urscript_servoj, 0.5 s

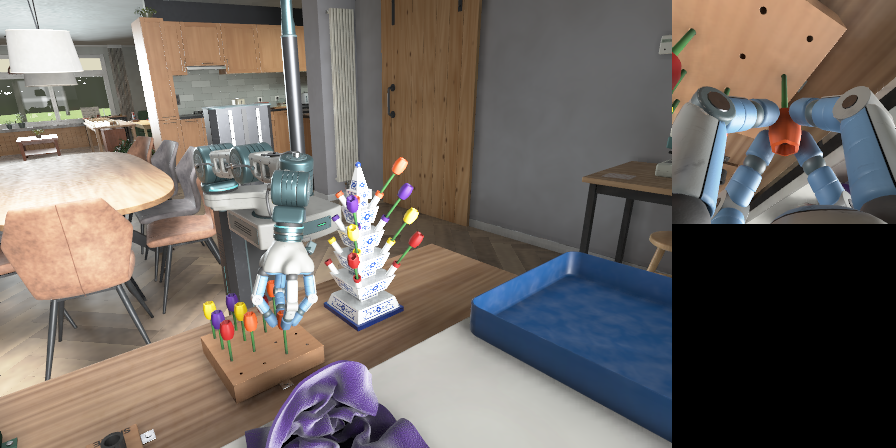R joints 122 -123 75 25 39 68 -21, 542 -240 864, 14 -24 -96, 95 -24 20, 21, tips 0 -19 156, 20 0 157, 0 21 157, -20 0 157. Torso joints 583. Base. Camera 1204 -551 1306, -78 53 -32, 58 82 -5
servoj([2.1379, -2.1534, 1.3137, 0.4283, 0.6786, 1.1802, -0.3731])
rq_move(222)
set_thumb([0.000, -0.019, 0.156])
set_index([0.020, 0.000, 0.157])
set_middle([0.000, 0.021, 0.157])
set_ring([-0.020, 0.000, 0.157])
set_torso([0.583])
set_base([0.000, 0.000, 0.0000])

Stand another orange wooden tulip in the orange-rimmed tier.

servoj([1.8783, -1.9542, 1.0266, 0.6507, 0.8348, 1.3072, -0.4835])
rq_move(245)
set_thumb([0.000, -0.003, 0.147])
set_index([-0.005, 0.000, 0.142])
set_middle([0.000, -0.003, 0.143])
set_ring([0.005, 0.000, 0.142])
set_base([0.000, 0.000, 0.0003])
